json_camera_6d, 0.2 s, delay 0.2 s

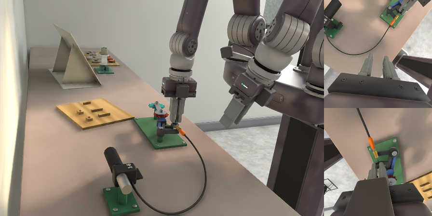R 42 30 934, -8 94 33, -97 0 -25, 9. L 162 26 709, -36 75 55, 66 -21 72, 30. Base. Camera 419, 7 -94 -34
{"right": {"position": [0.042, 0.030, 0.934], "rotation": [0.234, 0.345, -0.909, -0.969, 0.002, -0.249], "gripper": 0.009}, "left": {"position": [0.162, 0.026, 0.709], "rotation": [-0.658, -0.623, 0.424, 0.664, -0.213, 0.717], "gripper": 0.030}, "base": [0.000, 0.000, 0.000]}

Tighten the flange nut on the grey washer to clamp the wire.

{"right": {"position": [0.042, 0.030, 0.934], "rotation": [-0.600, 0.228, -0.767, -0.796, -0.269, 0.543], "gripper": 0.000}, "left": {"position": [0.161, 0.026, 0.709], "rotation": [-0.658, -0.622, 0.425, 0.664, -0.213, 0.717], "gripper": 0.030}, "base": [0.000, 0.000, 0.000]}
